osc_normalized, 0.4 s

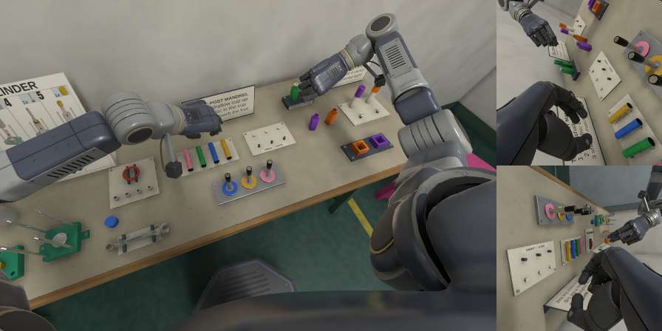R 577 -319 176, 50 38 -78, -61 79 0, 6, tips 17 32 106, 18 62 108, 6 43 74, -10 40 66, -21 39 60. L 490 3 186, 46 4 -89, -17 98 -4, 22, tips 15 -28 124, 23 -65 125, 6 -65 125, -10 -40 66, -21 -39 60. Base. Head -14 59. Camera 100 -18 635, 50 -13 -86, -25 -97 0

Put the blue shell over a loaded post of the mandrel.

[0.000, -0.002, -0.001, 0.000, 0.000, 0.000, 0.88, 0.000, 0.000, 0.000, 0.000, 0.000, 0.000, 0.000, 0.000, 0.000, 0.000, 0.000, 0.000, 0.000, 0.000, 0.000, 0.032, -0.078, -0.049, 0.055, -0.008, -0.105, 0.54, 0.000, 0.000, 0.000, 0.000, 0.000, 0.000, 0.000, 0.000, 0.000, 0.000, 0.000, 0.000, 0.000, 0.000, 0.000, 0.000, 0.000, 0.000, 0.000, 0.000]
